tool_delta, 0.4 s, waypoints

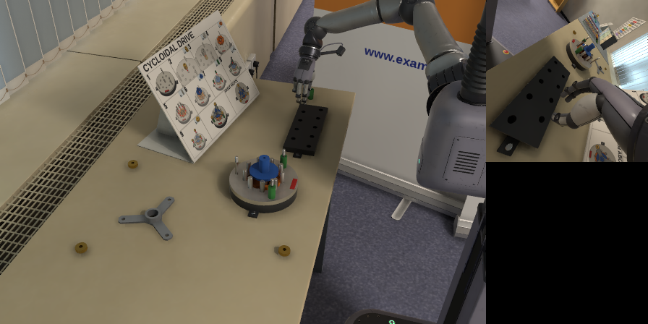R 183 822 1383, 0 100 0, -41 0 -91, 33, tips 12 17 105, 20 62 106, 5 62 105, -8 33 56. Base. Camera 903, 0 61 79, 100 0 0

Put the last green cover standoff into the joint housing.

R482370518501500564501t500500500i500500500m500500500r500500500 B500500500
